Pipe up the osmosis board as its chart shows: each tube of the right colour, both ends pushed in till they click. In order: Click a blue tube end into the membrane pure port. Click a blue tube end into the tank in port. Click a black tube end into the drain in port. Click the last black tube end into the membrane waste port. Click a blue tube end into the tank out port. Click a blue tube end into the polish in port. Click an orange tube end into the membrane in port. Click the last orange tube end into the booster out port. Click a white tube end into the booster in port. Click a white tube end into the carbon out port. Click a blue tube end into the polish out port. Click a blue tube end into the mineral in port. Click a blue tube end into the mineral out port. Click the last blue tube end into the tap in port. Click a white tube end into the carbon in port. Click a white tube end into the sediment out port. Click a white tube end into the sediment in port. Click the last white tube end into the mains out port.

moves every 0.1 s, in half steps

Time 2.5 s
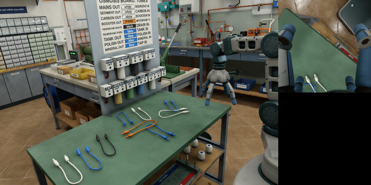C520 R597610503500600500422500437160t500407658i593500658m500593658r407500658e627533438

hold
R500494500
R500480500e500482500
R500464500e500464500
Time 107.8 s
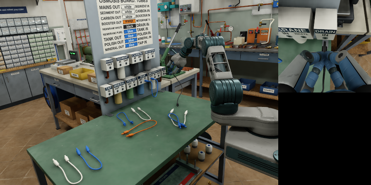C520 R549595602454578542588544515001t500491659i510500660m500511658r488500658e589541507

R490504511
R493506508
R494508506
R494508504
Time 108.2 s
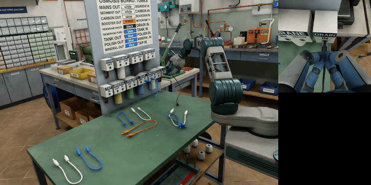C520 R547597604453577543588545515001t500491659i510500660m500511658r488500658e589543508

R494504504
R497500503
hold
hold
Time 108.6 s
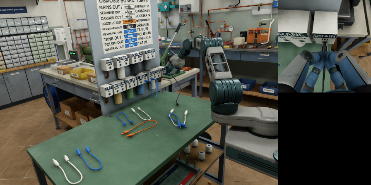C520 R547597604453577543588545515001t500491659i510500660m500511658r488500658e588543508

Rt500510495i485500492m500489495r510500495
Rt500508496i488500494m500492496r507500496
R497500503
R496498505t500509496i486500493m500490495r509500496
R494498506t500510495i485500492m500488494r511500495
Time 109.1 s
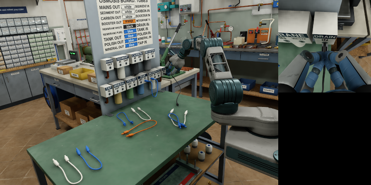C520 R547597604454578543588545515002t500491659i510500660m500512658r487500658e588543509

R491498507t500511494i483500491m500487493r512500494
R491500507t500509495i486500492m500489494r510500495
Rt500500497i496500495m500497497r503500497
Rt500489500i506500497m500505499r495500499
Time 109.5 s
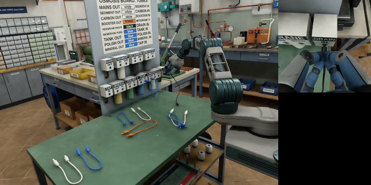C520 R546597605454578543588544515002t500491659i511500660m500512658r487500658e588544510

Rt500490499i509500498m500507500r493500500
Rm500507499r494500500
Rt500497499m500505500r495500500
Rm500502500r499500500
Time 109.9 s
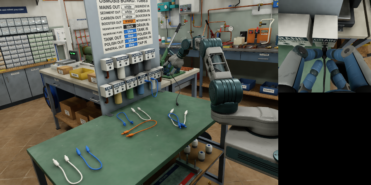C520 R545597606453577543588545515019t500481658i519500658m500519657r480500657e588544510

hold
R501504498503502503500
R501508496507504509500
R502512494510506512500
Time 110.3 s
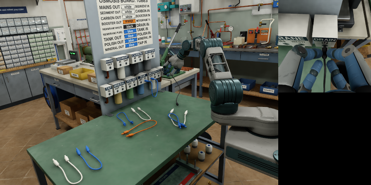C520 R545597605452575545587547515020t500481657i519500658m500520658r480500657e588544508

R502512494512506513500e501506467
R503510497511506510500e501506473
Re500506487
hold
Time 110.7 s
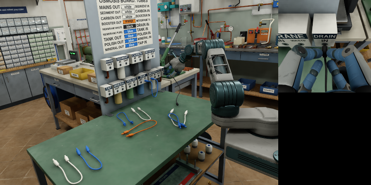C520 R546599605448568552584552515020t500481657i519500658m500520658r480500657e588545503

Rt500501500i498500500m500499500r501500500
Rt500505500i494500500m500495500r505500500
hold
Rt500505500i494500500m500495500r505500500
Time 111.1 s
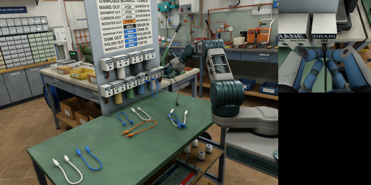C520 R546599605448568552584552516014t500484658i516500658m500517658r484500657e588545503

Rt500501500i499500499m500495500r505500500
Rm500495500r505500500
Rm500494500r505500500
Rt500500499m500493499r506500499
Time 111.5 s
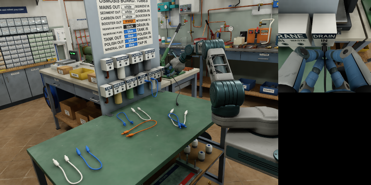C520 R546599605449568552584552515010t500484658i515500657m500513659r487500659e588545503

Rm500497499r507500499
Rr508500499
Rt500503499i497500499m500492496r506500497
Rt500506497i492500496m500487493r511500493
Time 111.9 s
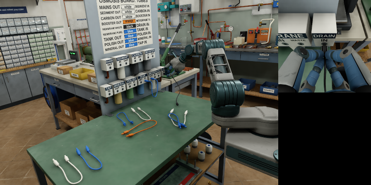C520 R546599605449568552584552515008t500485657i514500657m500513659r488500660e588545503

Rt500504500i496500500m500491498r505500497
Rt500499500i501500500m500495498r506500497
Rt500501499i496500498m500490495r512500495
Rt500504498i494500497m500488494r514500494
hold
R497500503
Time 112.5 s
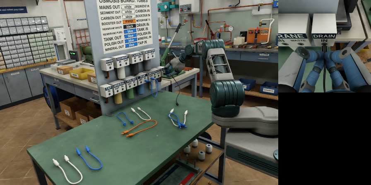C520 R546599605448568552584552515005t500488656i511500656m500511659r489500659e588545503

R492500505t500503499
R490498509
R487498512
R485500512
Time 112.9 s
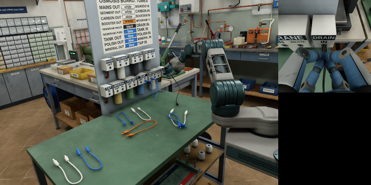C520 R546598606449568552584552515004t500488656i511500656m500511659r489500659e588545504

R483500513
R483500513
R487502512
R487502512
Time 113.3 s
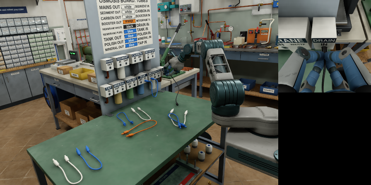C520 R545598606449569552584552515004t500488656i511500656m500511659r489500659e587545505

R487502512
hold
hold
R492502505t500502499i496500498m500489494r513500494
R497502501t500496500i503500500m500498496r504500496
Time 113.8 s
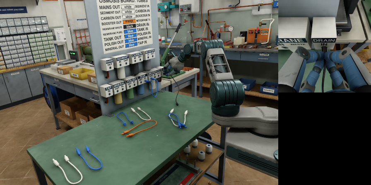C520 R545598606449568552584552515004t500488656i511500656m500512659r489500659e587545505

R505498493t500486501i514500501m500511498r489500498
R512490485i520500501m500520499r480500499
R524476475t500484501i518500501m500520499r479500499
R531466468501498498500i511500501m500513500r486500500
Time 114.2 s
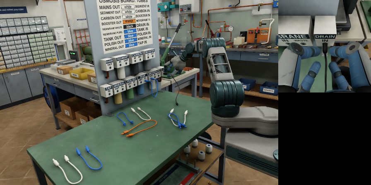C520 R548595602448568552584552516039t500472657i529500657m500530657r471500658e589543501

R523466477509492488500m500505500
R512474483517484476500r499500500
R506482483525478466500
R507484481529472460500
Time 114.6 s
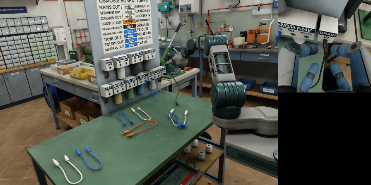C520 R551590598454569556589532533045t500468657i532500657m500532658r468500658e588539494

R507488481530468453500e484496462
R504492482528466451500e483502464
R502496482527464450500
R501496479525464449500
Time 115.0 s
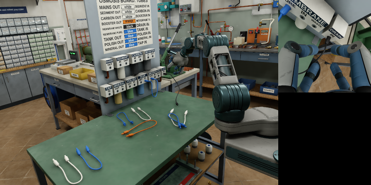C520 R552588595464572560581492558045t500468657i532500657m500532658r468500658e585538486

R501498479523462449500
R500502481521462448500
R500504481516462449500
R499506478515462448500
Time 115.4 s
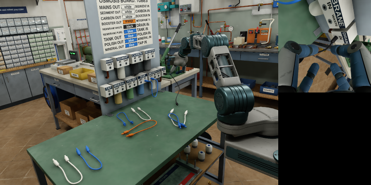C520 R553589590474575562552457574045t500468657i532500657m500532658r468500658e582537480

R499506478515460448500
R497506478513458447500
R499508480511458446500
R497510480508458448500
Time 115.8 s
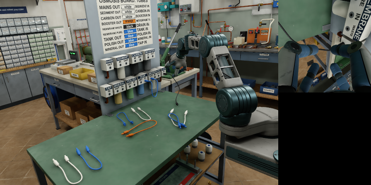C520 R553590586484577562508438578045t500468657i532500657m500532658r468500658e578536476

R495510477508458450500
R498510476506458449500e483504481
R498512476504458448500e481508487
R495516477502458448500
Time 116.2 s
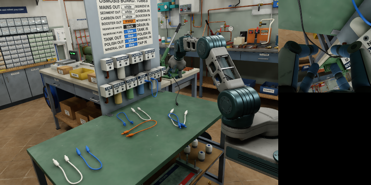C520 R552593581494578562461441571045t500468657i532500657m500532658r468500658e575537472

R496516475499456449500
R497520473497456448500
R498520471493456449500
R494522468487460453500
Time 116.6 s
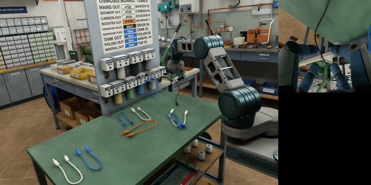C520 R552597575504581559422465553045t500468657i532500657m500532658r468500658e571536469

R495528466469472468500
R494534464454486481500
R496534469445500493500
R497532473443510499500
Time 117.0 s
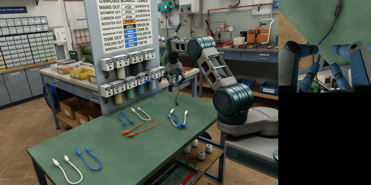C520 R551604567510595531415492552045t500468657i532500657m500532658r468500658e566537478

R497526480448512503500
R497524486453512502500
R498520489459510502500
R499520491461508503500
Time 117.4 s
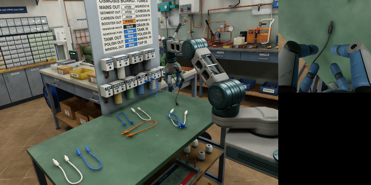C520 R550609563510599499419509558045t500468657i532500657m500532658r468500658e564541495

R501520492461508503500
R500520494459510502500
R499524496454510503500
R501526496450508503500
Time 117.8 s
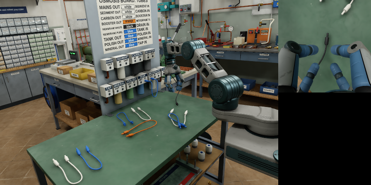C520 R550613560508594468423526558045t500468657i532500657m500532658r468500658e567545512

R503528497454506503500
R503524499464504504500
R501514498480502503500
hold
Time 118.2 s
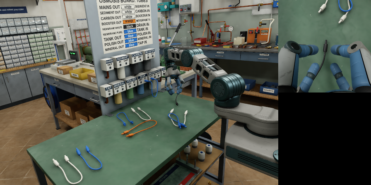C520 R550617559507586449423537552045t500468657i532500657m500532658r468500658e569557526

hold
hold
R503516491496508501500t500504500i495500500m500495500r506500500
R504530478489512500500
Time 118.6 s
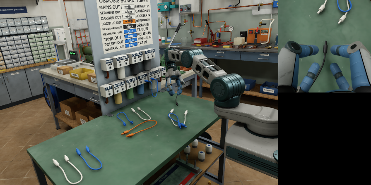C520 R550619558504585447425538554041t500470657i530500658m500530658r471500658e569558526

R502542475487514500500t500504500i495500500m500495500
R502546482489514500500t500501500i498500499m500498499r502500499
R503546491t500504499i494500498m500493498r506500498
R502540494t500504500i495500500m500495500r505500500
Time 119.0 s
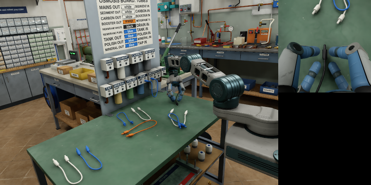C520 R551628554500581441429541557032t500473657i525500656m500525657r476500657e568565526

R501526498i497500501
R499514502t500503501i497500501m500497501r503500501
R501508504t500504501i496500501m500497501r503500501
R501508504t500505500i495500500m500497501r503500501
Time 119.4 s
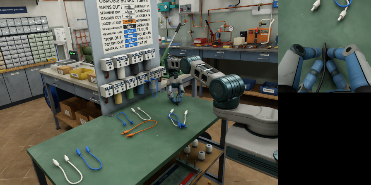C520 R551631555500581442429541557020t500478658i521500658m500518656r483500656e567567527

R501508504t500506500i495500500m500498501r503500501
R501508504t500506499i494500499m500498501r503500501
Rt500505500i495500500m500498501r503500501
R501508503t500505500i495500500m500498501r500500501
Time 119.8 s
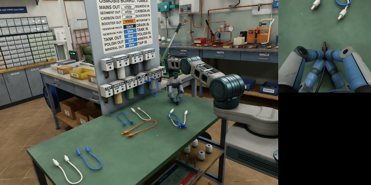C520 R551631555500581442429541557010t500485657i515500657m500514657r487500657e567568527

R501508503t500505500i495500500m500497501r498500501
Rt500505500i495500500m500496501
Rt500505500i495500500m500501501
Rt500506499i494500499m500502500
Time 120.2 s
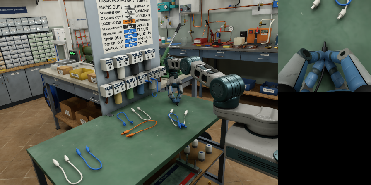C520 R551631555500581442429541557005t500489659i511500659m500513657r487500657e567568528

R505502498t500507499i493500499
R510496495t500503498i496500498m500500501r499500500
R515486493t500506497i491500496m500494498r506500498
R519474490t500508495i488500493m500490496r510500496
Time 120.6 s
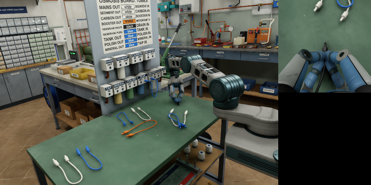C520 R553629554500581442429541557005t500490659i510500659m500514658r486500657e568566527

R519468488t500509496i487500494m500489495r511500496
R520468486t500509495i487500493m500488494r511500495
R517472489498500499500t500510495i486500492m500488494r512500494
R512478491t500511494i484500491m500487493r512500493
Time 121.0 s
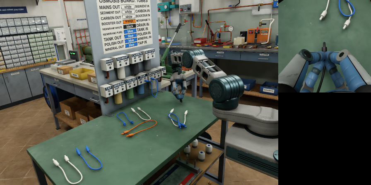C520 R557623552499581441429541557003t500491658i510500659m500513657r487500657e570558524

R508488496i485500491
Rt500508496i489500494m500491496r508500496
Rt500506497i491500495m500494497r506500497
hold
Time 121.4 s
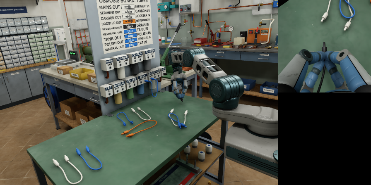C520 R557622551500581441429541557003t500491658i510500659m500513658r487500657e571557523

Rt500507496i489500494m500492496r508500496
Rt500508496i488500494m500490495r509500496
R500498500504498499500t500510495i486500492m500488494r511500494
R500488500517492495500i485500491m500487493r512500493
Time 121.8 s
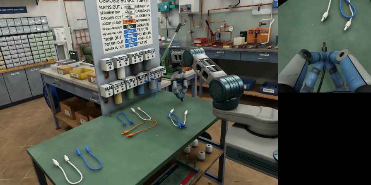C520 R557622552501582443428540557003t500491658i510500659m500513657r487500657e571556523

R497476501529486491500t500511494i483500491m500486493r513500493
R494468504543478488500t500511494i483500491m500486492r513500493
R494466511554476486500
R493466512559486483500r513500493
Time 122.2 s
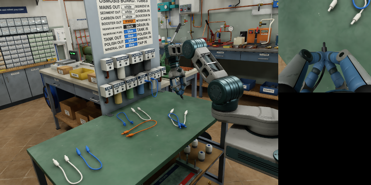C520 R557616554514595473423528558002t500491658i510500659m500512657r488500657e567543509

R495470513559500485500
R496474516554512492500
R496478516551520499500e495490407
R498478516550528508500
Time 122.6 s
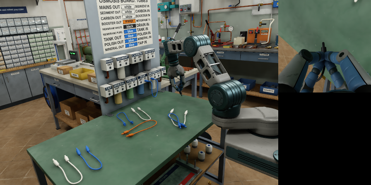C520 R556611558517598509431506572002t500491658i510500659m500512657r488500657e565536489

R498478518550536516500
R499478521548544526500
R497480520543546533500
R497480520537548539500
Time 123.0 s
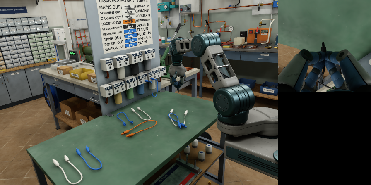C520 R555606563507593536459470586002t500491658i510500659m500512657r488500657e570534474

R497482520531548543500
R497484520525548547500
R498486518520548550500
R498486518515548552500
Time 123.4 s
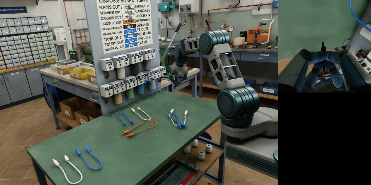C520 R554603568492585552504448586002t500491658i510500659m500512657r488500657e576531467

R497486520511546553500
R494486521506546555500
R495488519503544556500
R497490520499544557500
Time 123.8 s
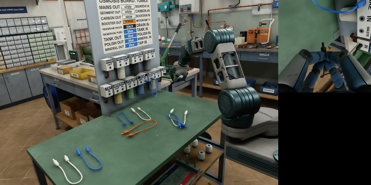C520 R552600572479577560551456574002t500491658i510500659m500512657r488500657e581530465

R494490521495542556500
R494490523489542555500e515512518
R492490523484540556500
R492488523480538555500
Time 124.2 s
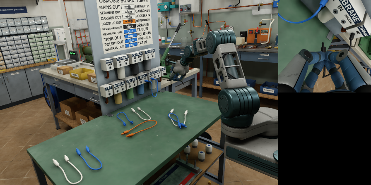C520 R550597576467572561582490556002t500491658i510500659m500512657r488500657e583531468

R491490526476536555500
R488492528474536554500
R485492529472534554500
R480492531470532553500
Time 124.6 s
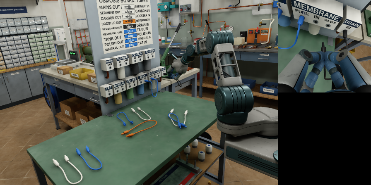C520 R547595582455568558589533531001t500491658i510500659m500512657r487500657e585533476

R474496535472526547500
R467498539480516531500
R466500535489508517500
R480500520m500487493
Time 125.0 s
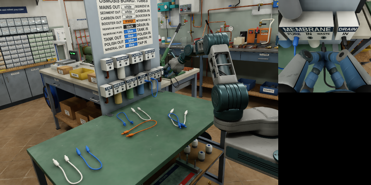C520 R540595590448566554583553515001t500491658i510500659m500512657r487500657e585536487

R494500506
hold
hold
hold
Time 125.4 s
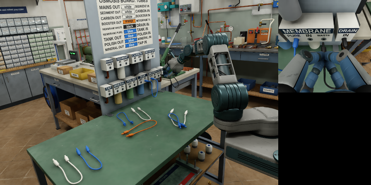C520 R540595590447565555583554516001t500491658i510500659m500512657r487500657e585536487

hold
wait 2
R494498504495504496500
R488498510490508492500
R484498514489508490500
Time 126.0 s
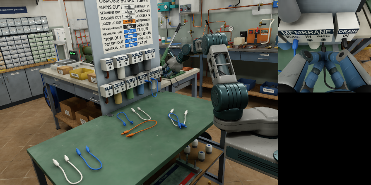C520 R539595591451568554585552512001t500491658i510500659m500512657r487500657e583536488

R487500512491508490500
R493502508
R492506504
R494510504498500499500
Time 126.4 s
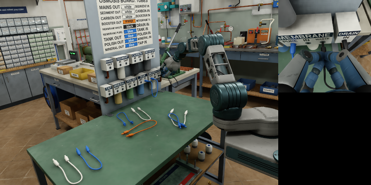C520 R537596593456573552587549507001t500491658i510500659m500512657r487500657e581537490

R496508505
R498504506
R496500505
hold
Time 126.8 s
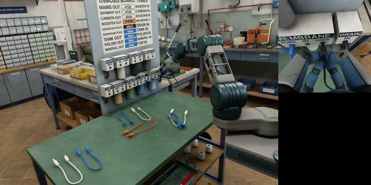C520 R536597594456573552587548506001t500491658i510500659m500512657r487500657e580538492

R497500501
Rt500508495i488500493m500491495r509500495
Rt500506497i491500495m500494497r506500497
hold
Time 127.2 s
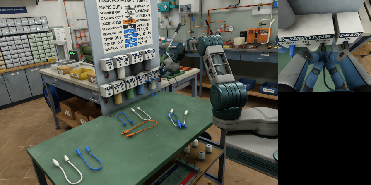C520 R536597594456573552587548506002t500491658i510500659m500512657r487500657e580538492

R497498501t500507497i490500495r507500497
R496498505t500508496i488500494m500492496r508500496
R493498508t500509495i487500493m500490495r510500495
R493500508
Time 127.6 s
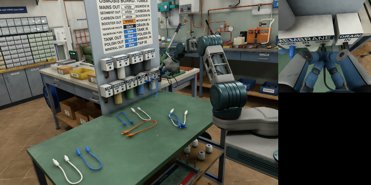C520 R535596594456573552587548506002t500491658i510500659m500512657r487500657e580538493

R494500506t500504497i492500495m500494497r506500497
Rt500496499i502500498m500502499r499500499
Rt500491499i509500498m500507500r494500500
Rt500491500i509500499m500507500r494500500
